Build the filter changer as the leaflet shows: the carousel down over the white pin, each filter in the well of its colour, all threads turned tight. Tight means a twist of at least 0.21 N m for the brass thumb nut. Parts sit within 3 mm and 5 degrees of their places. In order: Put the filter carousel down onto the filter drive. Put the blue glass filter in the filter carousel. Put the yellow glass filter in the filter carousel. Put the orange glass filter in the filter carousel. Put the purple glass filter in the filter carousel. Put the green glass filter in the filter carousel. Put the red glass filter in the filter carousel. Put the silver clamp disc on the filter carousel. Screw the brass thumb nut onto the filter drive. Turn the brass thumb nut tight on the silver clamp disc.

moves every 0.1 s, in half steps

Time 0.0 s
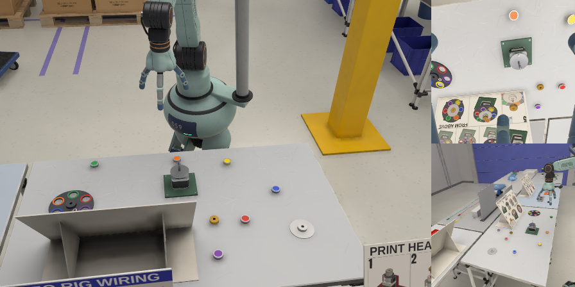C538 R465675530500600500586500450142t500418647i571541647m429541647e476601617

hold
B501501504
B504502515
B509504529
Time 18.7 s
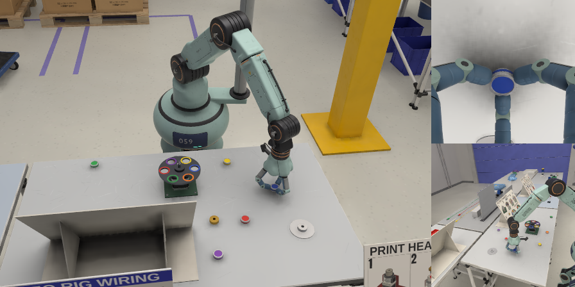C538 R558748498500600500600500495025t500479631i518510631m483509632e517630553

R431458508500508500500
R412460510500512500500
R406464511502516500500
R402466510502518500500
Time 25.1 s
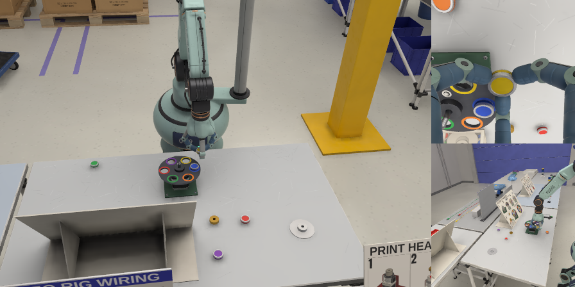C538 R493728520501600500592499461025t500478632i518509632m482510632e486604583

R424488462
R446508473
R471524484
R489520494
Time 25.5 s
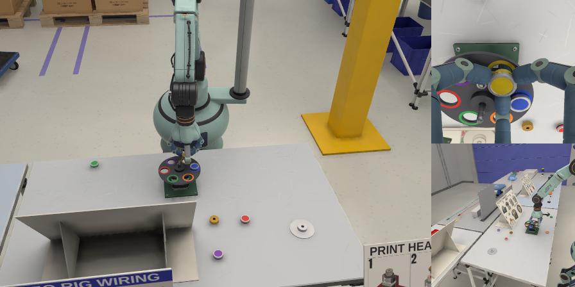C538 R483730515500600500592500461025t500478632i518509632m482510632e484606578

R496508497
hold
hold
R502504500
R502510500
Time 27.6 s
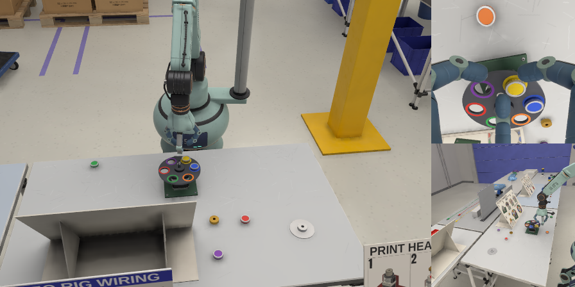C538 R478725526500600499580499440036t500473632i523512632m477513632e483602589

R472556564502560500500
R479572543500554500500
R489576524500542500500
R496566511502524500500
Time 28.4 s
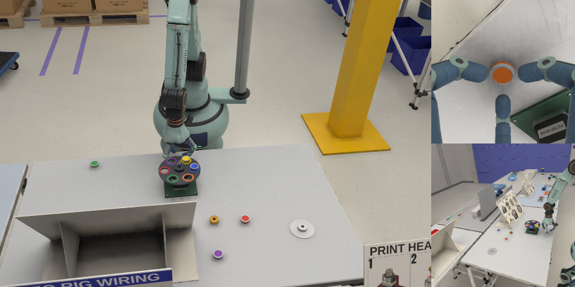C538 R473746537500600500547500412037t500473632i523513632m477513632e480606577

hold
R498510498
R496520497t500505500i496498500m504498500
R498524498
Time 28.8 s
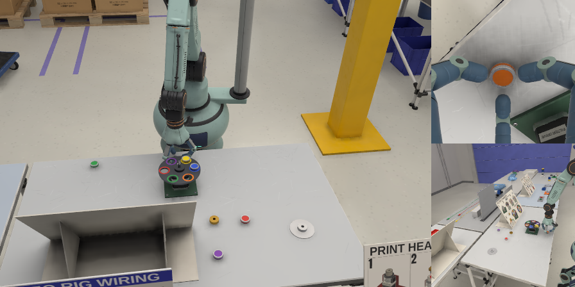C538 R473748537500600500547500412035t500475632i522512632m478513632e480607575

R500520500i496498500
R500512502t500503500i496498500m504498500
Rt500503500i496498500m504498500
R500500500t500499500i499499500m501500500
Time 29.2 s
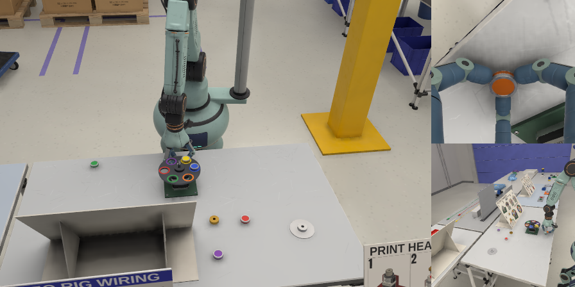C538 R473751537500600500547500412027t500479633i518511633m481511633e480608572

Rt500501498i496498497m503498497
Rt500503497i493496495m507496495
Rt500505497i492496495
R500496500
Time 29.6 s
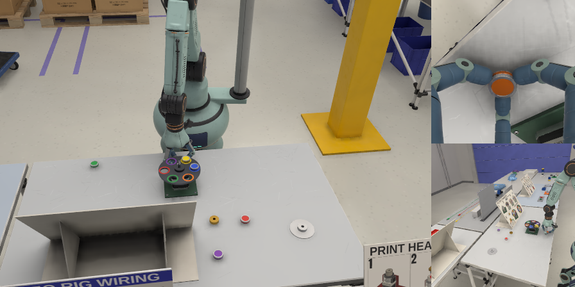C538 R473751537500600500547500412025t500479631i517510632m482510631e480608572

R500476500
R501452496500502500500
R505426485500508500500
R508408471500514500500
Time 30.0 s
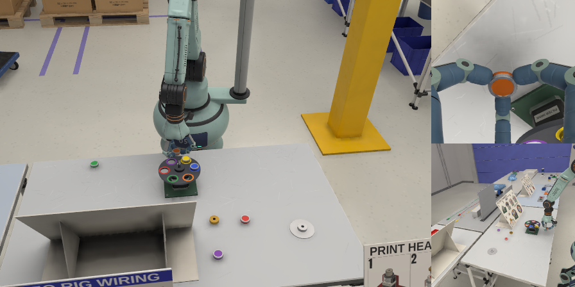C538 R474739534500600499544499410025t500479631i517510632m482510631e481604581

R514406454502516500500
R519416437502518500500
R523432417500522500500
R528446406500522500500
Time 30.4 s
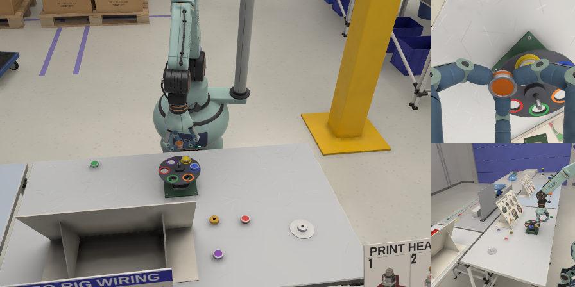C538 R478721519500600500530500405025t500479631i517510632m482510631e483602588

R531468398500522500500
R532492396500520500500
R528524406500518500500
R523548421498516500500
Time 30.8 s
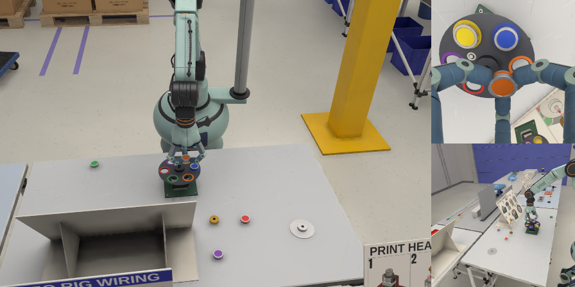C538 R484722498499600501516501401025t500479631i517510632m482510631e484608572

R515556448498510500500
R507550477498504500500
R501530494
hold
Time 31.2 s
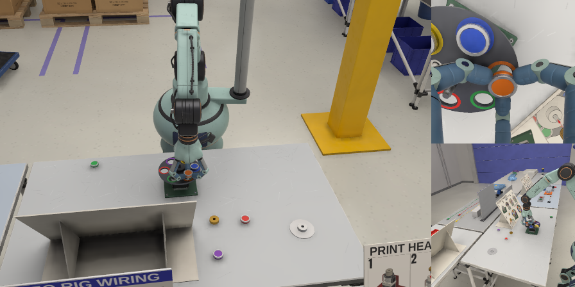C538 R486731493499600500512500401025t500479631i517510632m482510631e485614562

hold
hold
R500508502
R498514502
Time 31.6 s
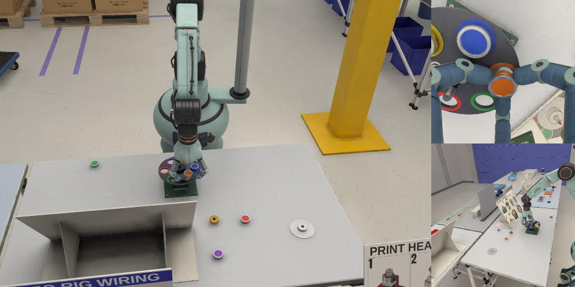C538 R486732494500600500512500401025t500479631i517510632m482510631e485614562

R498514500
R500512500t500503499i495497497m505497498
R500508500t500501499i498499499m502499499
R500506500t500499500i501500500m499501500
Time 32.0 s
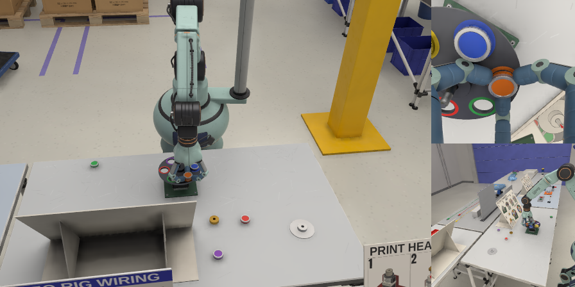C538 R486733494500600500512500401026t500479631i518510632m481510631e484615561

Rt500496500i503502500m497502500
Rt500496500i503502500m497502500
R500506502t500496501
Ri502501501m497501501
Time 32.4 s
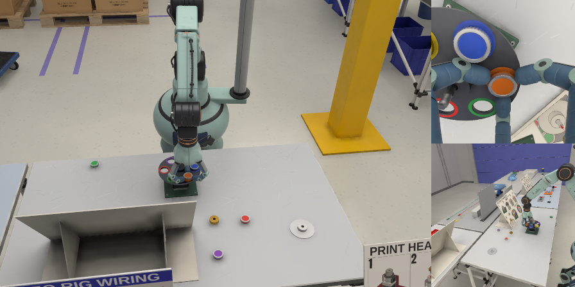C538 R486734494500600500512500401030t500476630i519511631m480512630e485615561

Rt500497502i503501501m497501501
R500500500i503501502m497501502
R500486500t500496503
R502470498i503502502m498501502
R510466490t500500501m500501501
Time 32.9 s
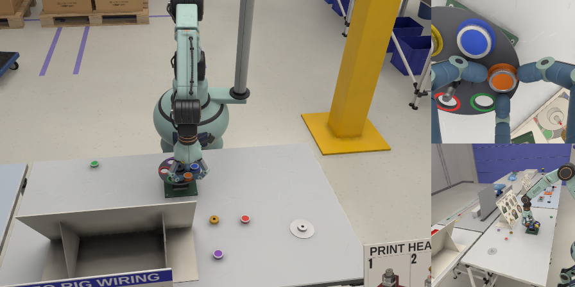C538 R486730494500600500512500401036t500473633i522512632m477512632e485614563

R521474478498496500500i501501500
R540488455496490499500
R554498436494482501500
R559508424491474504500
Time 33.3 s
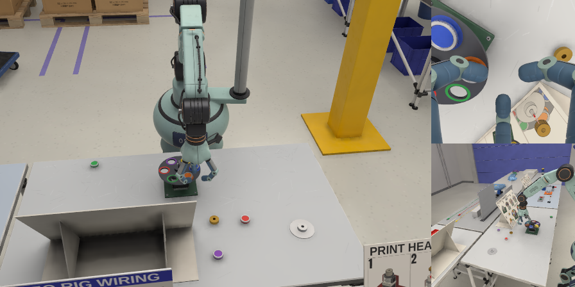C538 R494727484499600497520498402037t500474633i523513632m477513633e487616559

R556514418489470504500
R550520414487468503500
R545524411487468505500
R536526407489466506500
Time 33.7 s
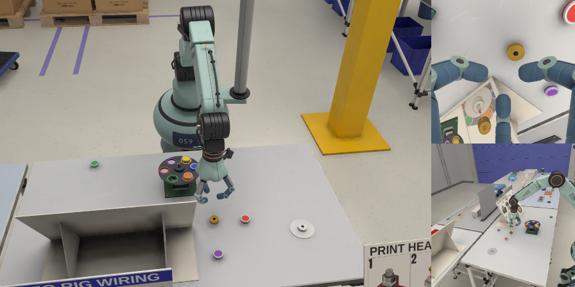C538 R505731466497599489542491410037t500474633i523513632m477513633e493626548

R528528406489466506500
R519530406491468506500
R514532405495470505500
R507536406499472504500
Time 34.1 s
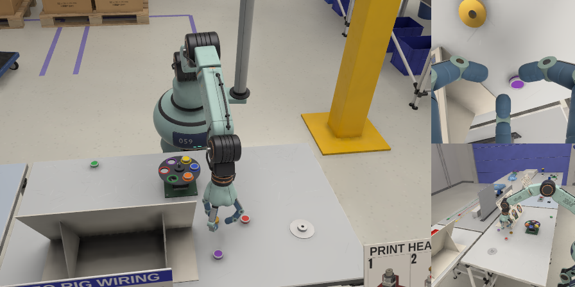C538 R509737445496599484563490423037t500474633i523513632m477513633e497643535

R502536413499478504500
R500534433498486502500
R499528457
R498516479498498500500
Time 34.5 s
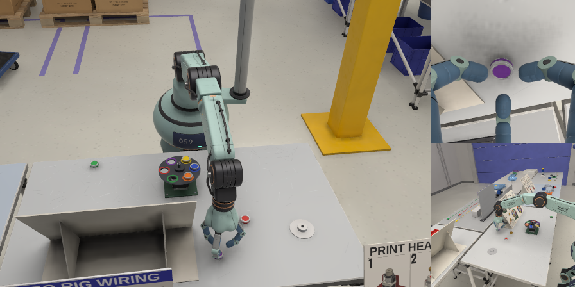C538 R510745431496599484572491431037t500474633i523513632m477513633e498664525

hold
hold
hold
R496510499
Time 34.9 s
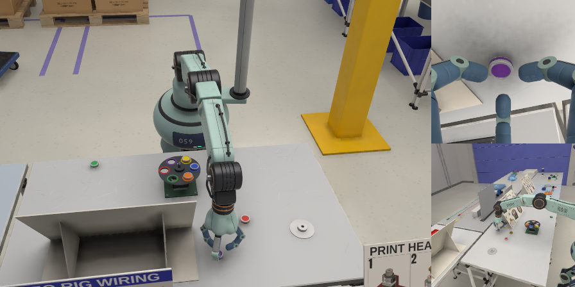C538 R510745430497599483572491431037t500474633i523513632m477513633e498665525

R492522498t500505500i496498500m504497500
R494530499
R498528500i496498500m504497500
R500518500t500503500i496498500m505498500
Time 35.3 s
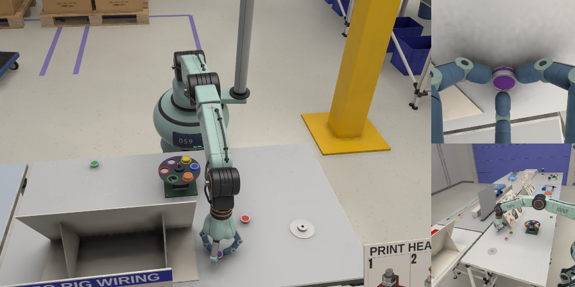C538 R509751430497599483572491431028t500478633i520511632m481511633e497667524

R502508502t500503500i496498500m501500500
R503502515t500500499i498499499m503499498
R506500530t500501498i495497497m506496496
R509500537t500504497i493495495m509494494
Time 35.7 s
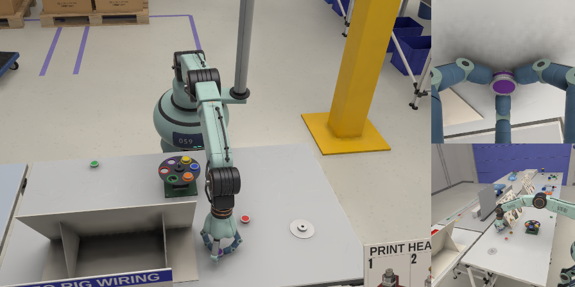C538 R509752433497599483572491431027t500479632i518511632m481510633e498663525

R507500536
R507500534i493497496m508496496
R508500532t500503498i495498497m505498497
R504500519506500499500t500501499i498499499m502499499
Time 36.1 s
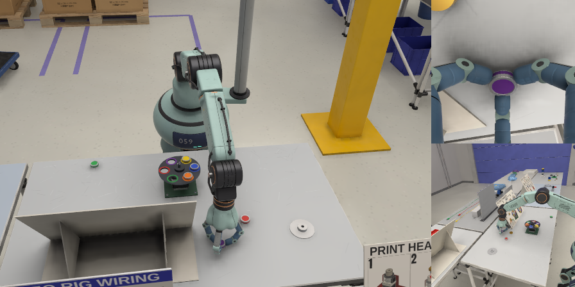C538 R511752440497598483572491431025t500479632i518510632m482509632e498653529

R501500506513500499500t500499500i501500500m499500500
R500500498521500496500t500497500i503501500m497501500
R500498498526500493500t500496500i503502500m497502500
R500498500519500496500
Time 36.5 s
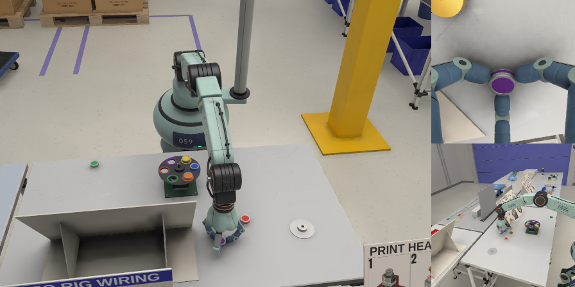C538 R511751441500600497572498430031t500476632i521511632m480511632e498662526

Ri502502500m498502500
R500500502
hold
Rt500506501i496498501m504498501
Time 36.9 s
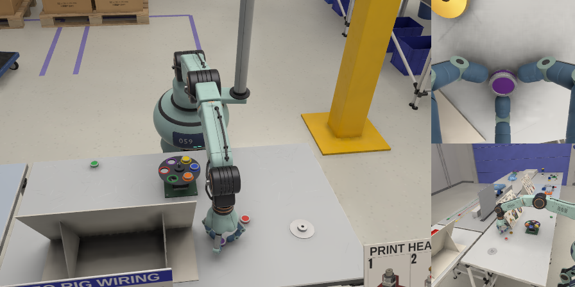C538 R511751442500600500572500430035t500474632i523513632m478512632e498665525

hold
hold
Rt500504500i495498500m505498500
Rt500500498i497499498m503499498
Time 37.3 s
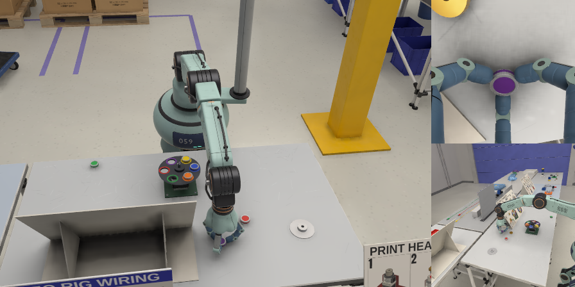C538 R511751442500600500572500430026t500480633i519511634m481511634e498665525

Rt500502497i495497496m506497496
Rt500504496i492495494m508495494
hold
hold
Rt500504498i493497496
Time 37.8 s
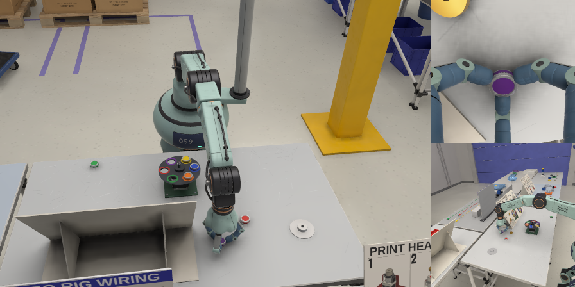C538 R511751442500600500572500430025t500479631i518510632m482510632e498665525

hold
hold
R499478504
R498454512
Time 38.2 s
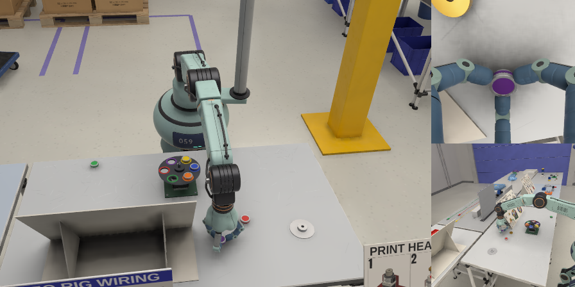C538 R511748442500600500572500430025t500479632i518510632m482510632e498664525

R492436537500496500500
R487432561500492500500
R482432578500490500500
R477438589502488500500
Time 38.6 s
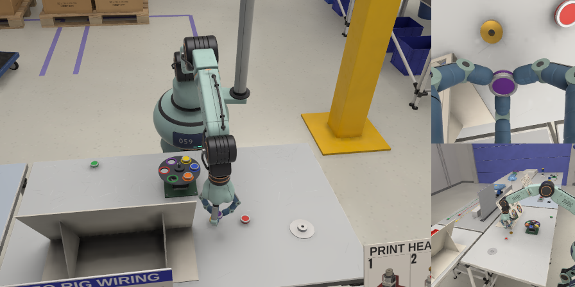C538 R508734456500600499576499435025t500479632i518510632m482510632e495642535

R473448592502488500500
R466454593502486500500
R462458592502486500500
R458462593502484500500
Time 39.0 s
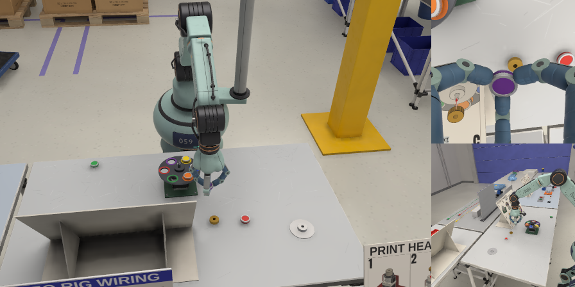C538 R501724476500600498582499443025t500479632i518510632m482510632e491622552

R451468590504484501500
R445474589504486501500
R439482585502486500500
R433488586502486500500
